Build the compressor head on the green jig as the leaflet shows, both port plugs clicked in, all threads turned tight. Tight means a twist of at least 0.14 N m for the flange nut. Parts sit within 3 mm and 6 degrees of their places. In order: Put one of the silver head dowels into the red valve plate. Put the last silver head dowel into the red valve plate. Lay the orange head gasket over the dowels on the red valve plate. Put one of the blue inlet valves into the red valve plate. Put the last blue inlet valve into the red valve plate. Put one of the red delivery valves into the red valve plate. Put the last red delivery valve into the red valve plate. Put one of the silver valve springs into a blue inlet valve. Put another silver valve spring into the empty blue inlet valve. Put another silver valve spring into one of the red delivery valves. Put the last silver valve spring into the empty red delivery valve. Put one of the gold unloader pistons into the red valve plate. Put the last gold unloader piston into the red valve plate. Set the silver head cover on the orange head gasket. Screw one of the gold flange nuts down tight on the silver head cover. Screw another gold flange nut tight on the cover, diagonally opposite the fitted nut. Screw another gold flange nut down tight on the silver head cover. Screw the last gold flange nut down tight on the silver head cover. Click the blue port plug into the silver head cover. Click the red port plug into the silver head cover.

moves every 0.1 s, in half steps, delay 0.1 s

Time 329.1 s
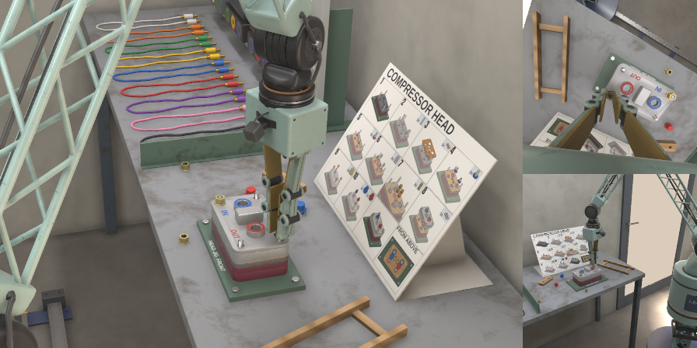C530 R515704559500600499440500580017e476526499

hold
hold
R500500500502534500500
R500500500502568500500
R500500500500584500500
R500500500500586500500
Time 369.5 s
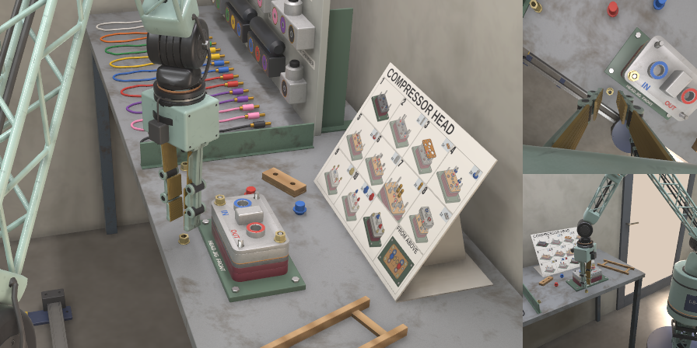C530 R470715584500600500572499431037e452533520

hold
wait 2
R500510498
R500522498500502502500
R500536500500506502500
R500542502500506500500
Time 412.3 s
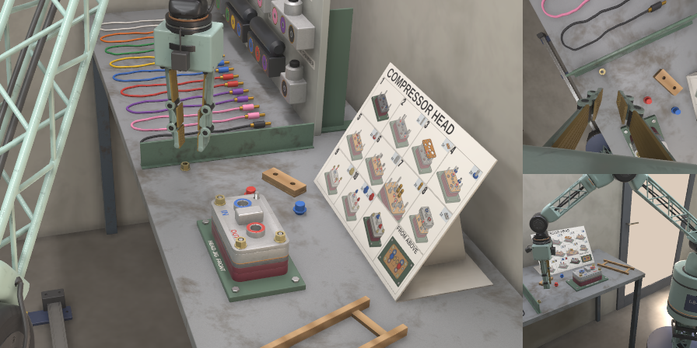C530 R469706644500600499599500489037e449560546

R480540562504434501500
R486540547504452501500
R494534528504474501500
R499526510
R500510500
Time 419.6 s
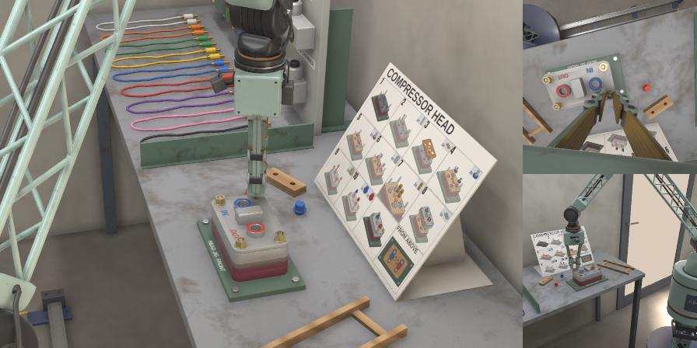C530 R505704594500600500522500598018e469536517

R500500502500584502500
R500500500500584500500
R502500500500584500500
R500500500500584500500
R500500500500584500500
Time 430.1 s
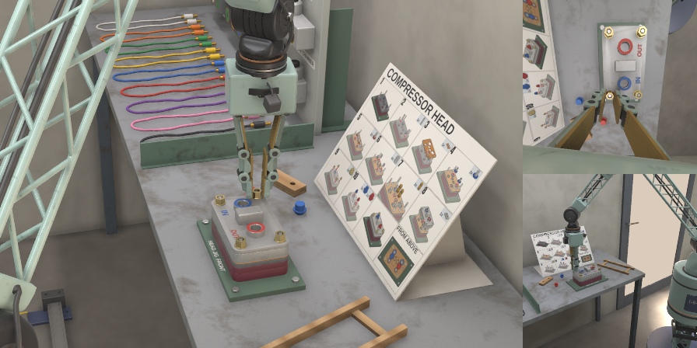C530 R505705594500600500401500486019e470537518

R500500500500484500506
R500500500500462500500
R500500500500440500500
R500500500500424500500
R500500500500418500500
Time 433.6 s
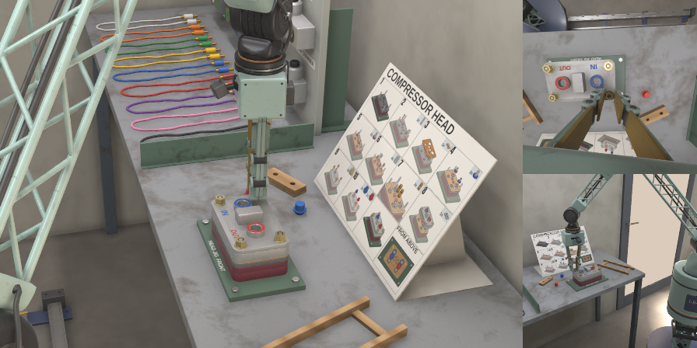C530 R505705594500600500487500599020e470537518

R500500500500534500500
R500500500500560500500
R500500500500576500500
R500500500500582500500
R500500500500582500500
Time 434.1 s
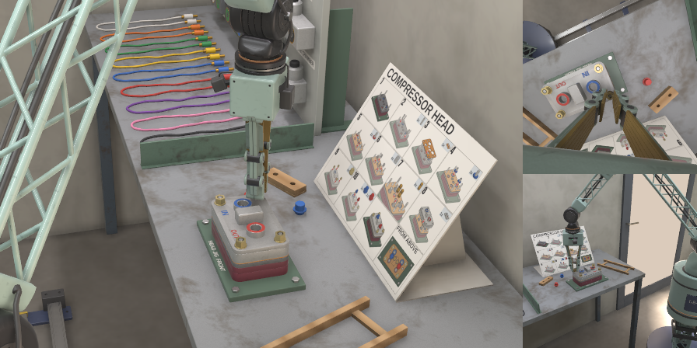C530 R505705594500600500538500593017e470537518

R500500500500584500500
R500500500500584500500
R500500500500584500500
R500500500500582500500
R500500500500582500500
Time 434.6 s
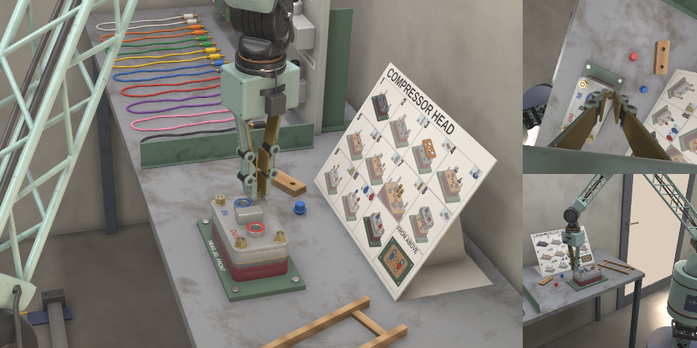C530 R505705594500600500591500541017e470537518

R500500500500584500500
R500500500500584500500
R500500500500584500500
R500500500500582500500
R500500500500582500500
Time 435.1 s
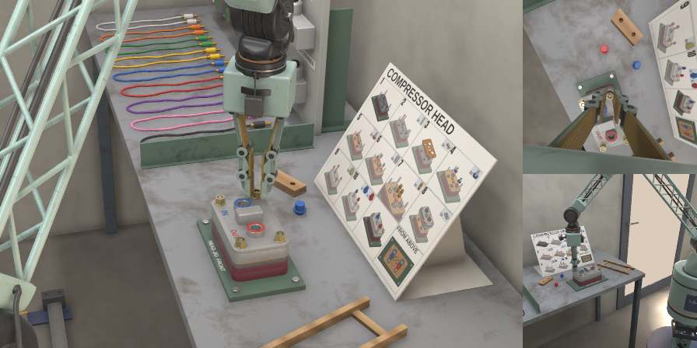C530 R505705594500600500594500467017e470537518

R500500500500584500500
R500500500500584500500
R500500500500584500500
R500500500500584500500
R500500500500582500500
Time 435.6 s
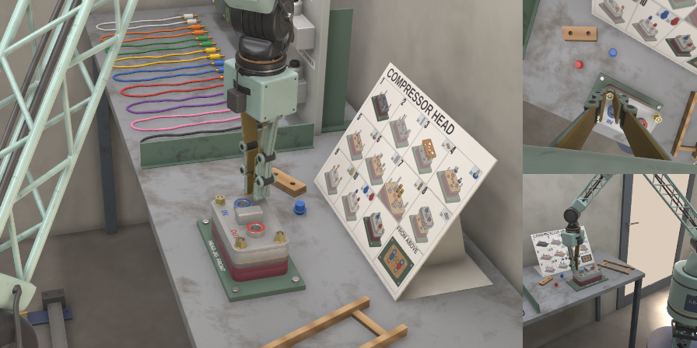C530 R505705594500600500546500411017e470537518

R500500500500582500500
R500500500500584500500
R500500500500584500500
R500500500500584500500
R500500500500584500500
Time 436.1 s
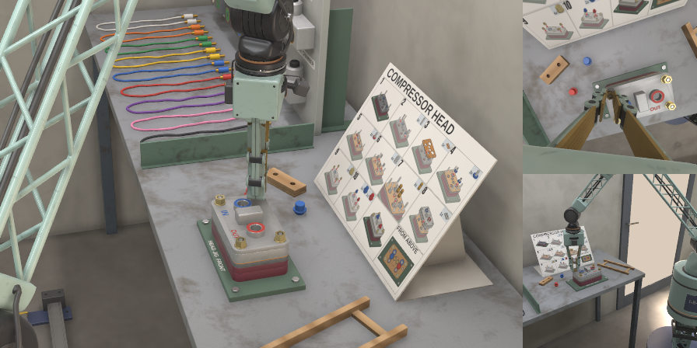C530 R505705594500600500472500404017e470537518

R500500500498582500500
R500500500500582500500
R500500500500584500500
R500500500500584500500
R500500500500584500500
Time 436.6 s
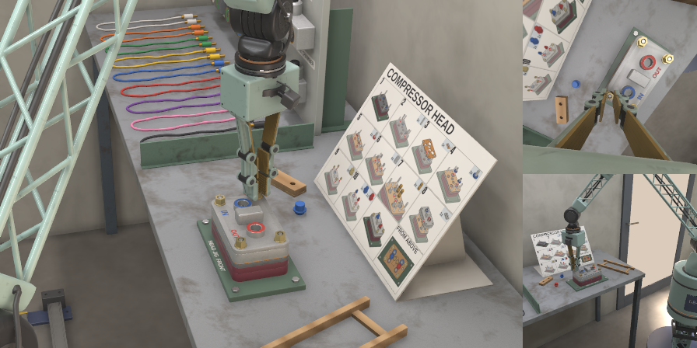C530 R505705594500600500414500450017e470537518

R500500500500570500500
R500500500500548500508
hold
R500500500500498500500
R500500500500468500500
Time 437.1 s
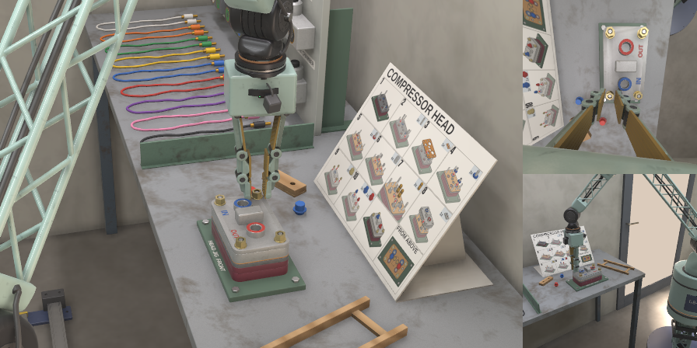C530 R505705594500600500402500482025e470537518

R500500500500442500500
R500500500500426500500
R500500500500418500500
R500500500500416500500
R500500500500416500500
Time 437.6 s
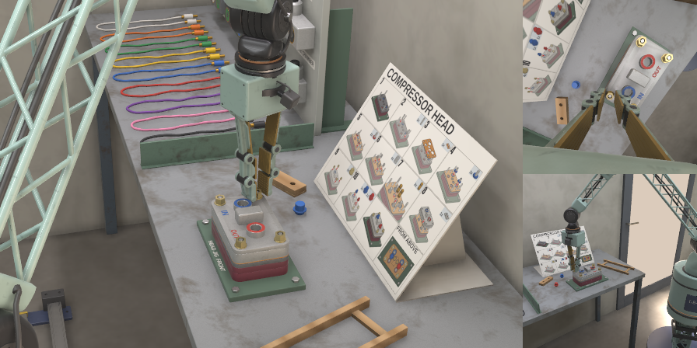C530 R505705594500600500432500427025e470537518

R500500500500416500500
R500500500500414500500
R500500500500414500500
R500500500500416502500
R500500500500416502500
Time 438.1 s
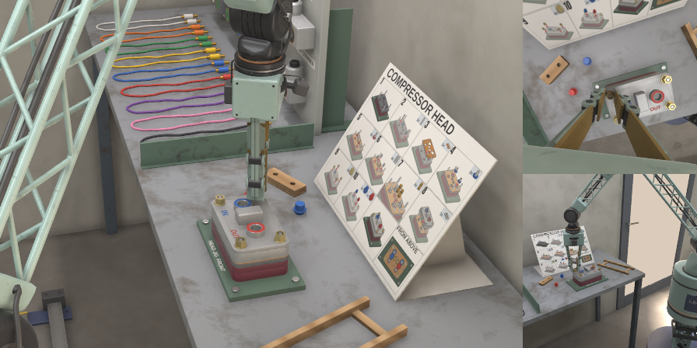C530 R505705594500600500502500400025e470537518

R502500500500416500500
R500500500500414500500
R500500500500416500500
R500500500500416500500
R500500500500416500500
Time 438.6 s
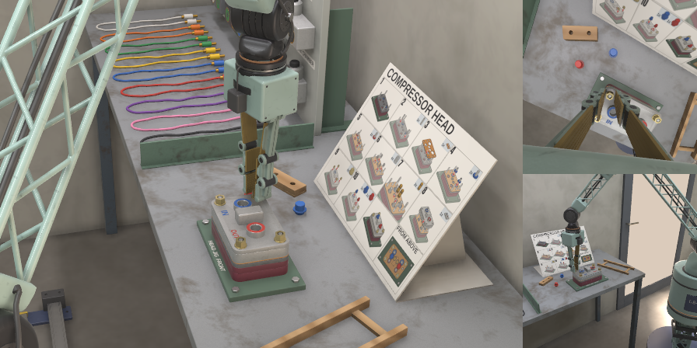C530 R505705594500600500571500430025e470537518

R500500500500416500500
R500500500500416500500
R500500500500414500500
R500500500500414500500
R500500500500416500500
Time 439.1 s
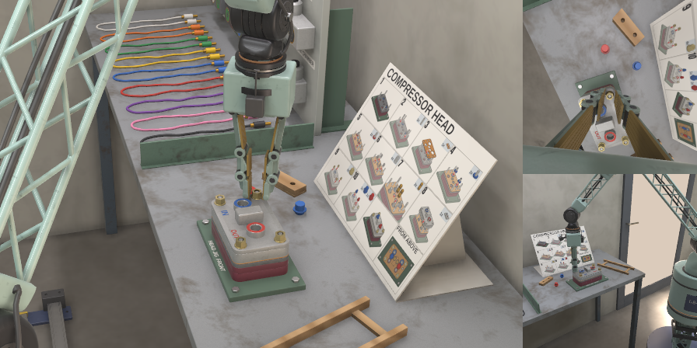C530 R505705594500600500600500500025e470537518

R500500500500416500500
R500500500500416500500
R500500500500416500500
R500500500500416500500
R500500500500414500500
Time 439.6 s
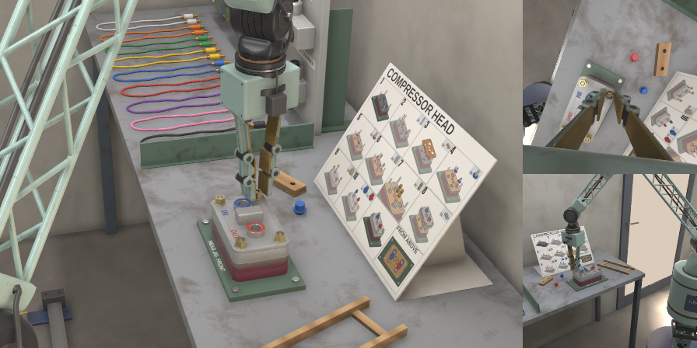C530 R505705594500600500572500569025e470537518

R500500500500416500500
R500500500500416500500
R500500500500416502500
R500500500500414502500
R500500500500416500500
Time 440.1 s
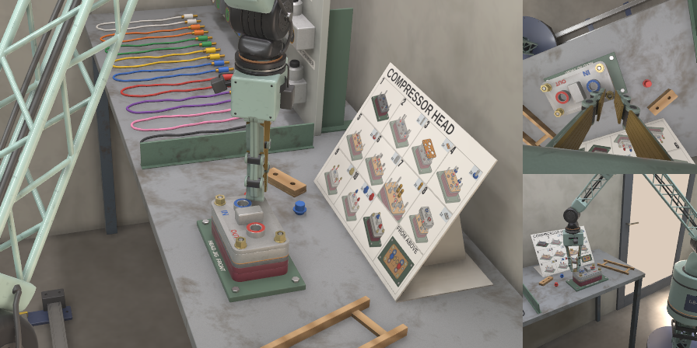C530 R505705594500600499503501600025e470537518

R500500500502416500500
R500500500502416500500
R502500500500418500500
R500500500500446500500
R500500500500478500500
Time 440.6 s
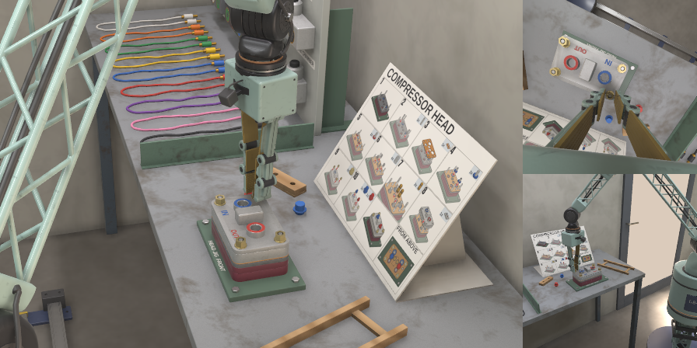C530 R505705594500600500439500579025e470537518

hold
hold
R500500500500508500490
R500500500500516500500
R500500500500538500500
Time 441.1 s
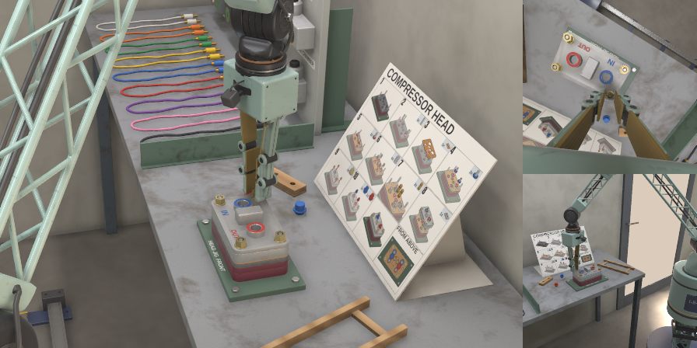C530 R505705594500600500442500581024e470537518

R500500500500560500500
R500500500500574500500
R500500500500580500500
R500500500500584500496
R500500500500586500500
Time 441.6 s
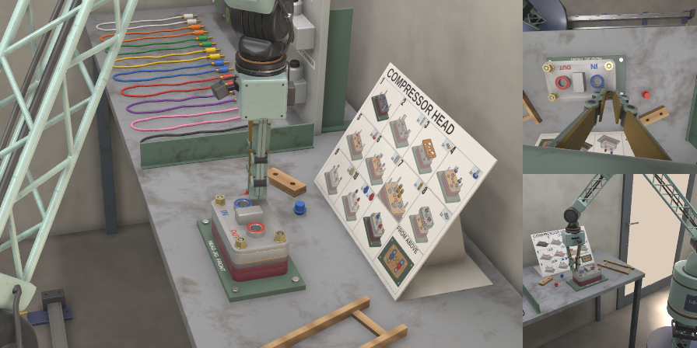C530 R505705594500600500503500600017e470537518

R500500502500584500500
R500500502500584500500
R500500502500584500500
R500500502500584502500
R500500502500584502500
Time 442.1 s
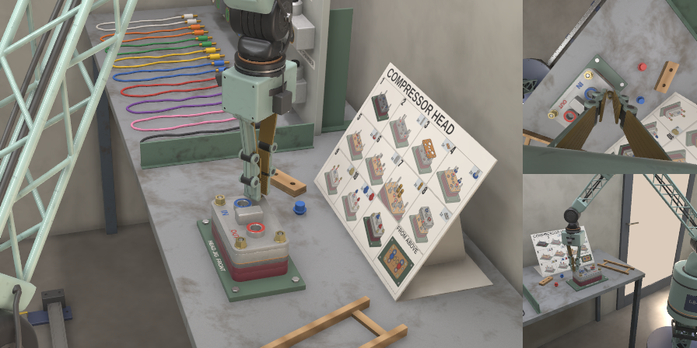C530 R505705593500600500572500570017e470537518

R500500502500584500500
R500500502500584500500
R500500502500584500500
R500500502500586500500
R500500502500586500500
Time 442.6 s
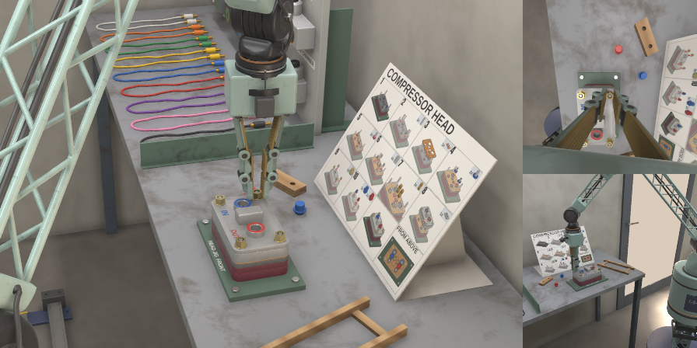C530 R505705593500600499600500500017e470537518

R500500502500584500500
R500500502502584500500
R500500502502584500500
R502500502500584500500
R502500502500584500500
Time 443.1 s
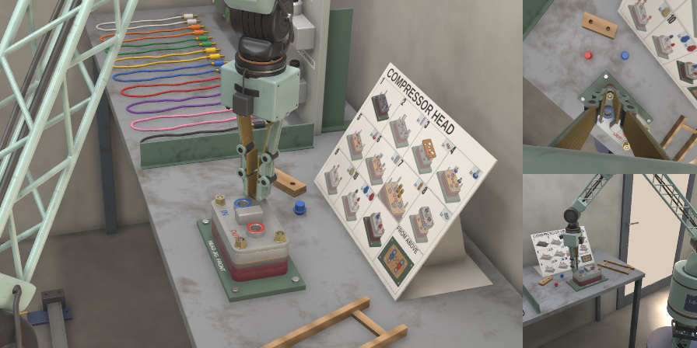C530 R505705593500600500572500431017e470537518

R502500502500584500500
R500500502502584498500
R500500502500584498500
R500500500500584500500
R502500500500584500500
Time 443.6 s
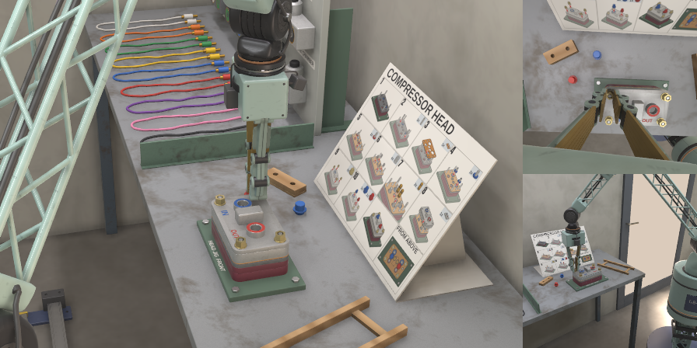C530 R505705594500600499504499400017e470537518

R502500500502584500500
R502500500500584500500
R502500500500584500500
R500500500500586500500
R500500500500586498500
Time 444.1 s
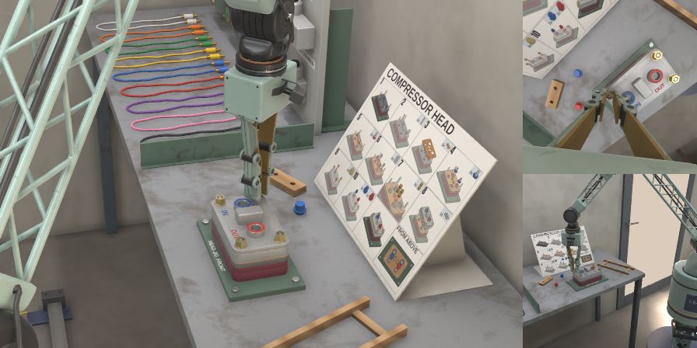C530 R505705594500600500434500425017e470537518

R500500500500582500500
R500500500500564500500
R502500500500542500510
R500500500500516500508
R500500500500492500500
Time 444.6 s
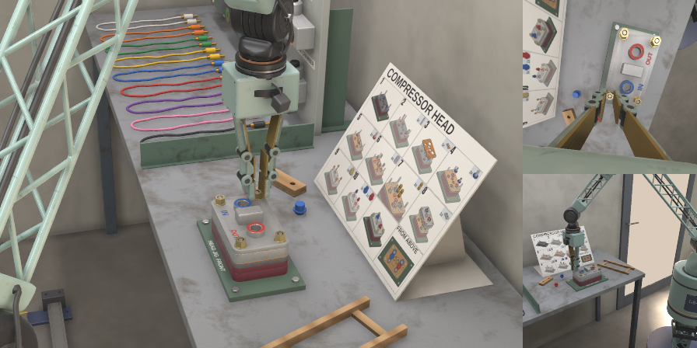C530 R505705594500600500406500465020e470537518

R500500500500464500500
R500500500500440500500
R500500500500424500500
R500500500500416500500
R500500500500414500500
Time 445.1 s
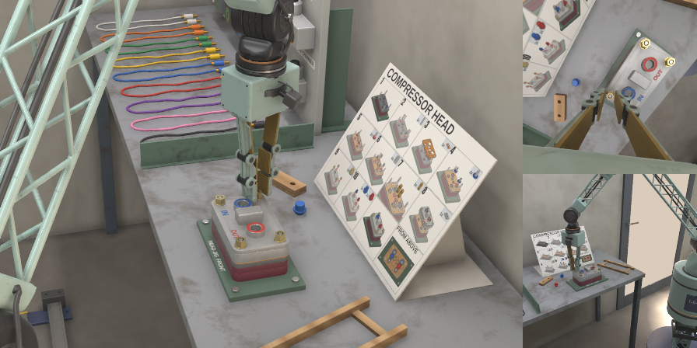C530 R505705594500600500437500422025e470537518

R500500500500414500500
R500500500500416500500
R500500500500416500500
R500500500500416500500
R500500500500416500500
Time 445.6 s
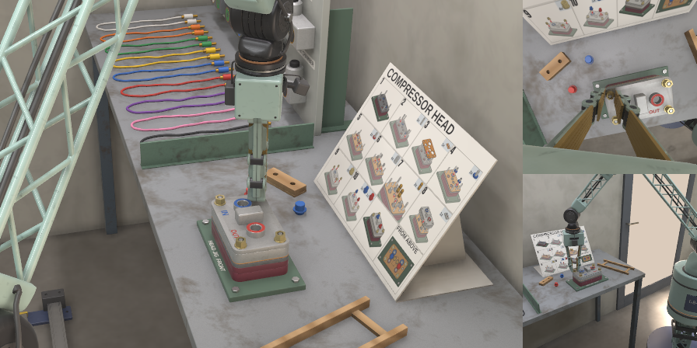C530 R505705594500600500509500400025e470537518

R500500500500414500500
R500500500500414500500
R500500500500416500500
R500500500500416500500
R500500500500416500500
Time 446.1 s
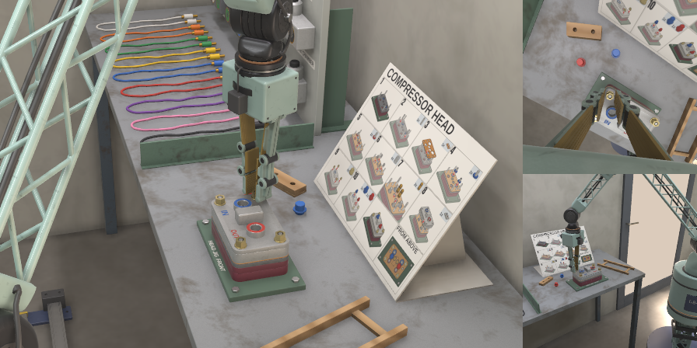C530 R505705594500600500576500435025e470537518

R500500500500416500500
R500500500500416500500
R500500500500414500500
R500500500500414500500
R500500500500416500500
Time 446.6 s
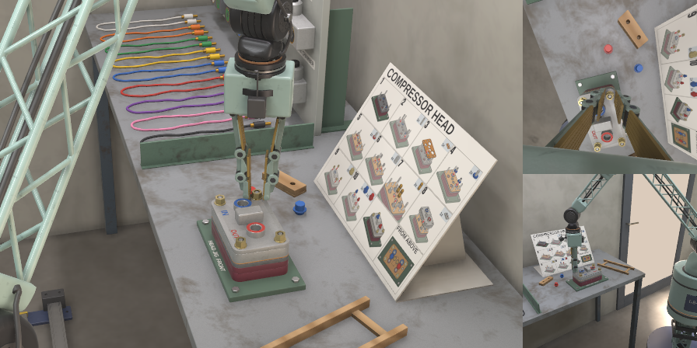C530 R505705594500600500600500507025e470537518

R500500500500416500500
R500500500500416500500
R500500500500414500500
R500500500500416500500
R500500500500416500500
